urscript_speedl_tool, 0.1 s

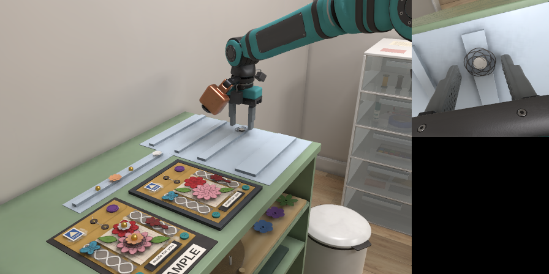R 102 471 1115, 0 100 -1, 83 0 -56, 52. Camera 494, -1 42 91, 100 2 0

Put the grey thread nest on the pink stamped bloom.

speedl(in_tool([0.001, 0.001, 0.016, 0.00, 0.00, 0.00]), a=5)
rq_move(134)
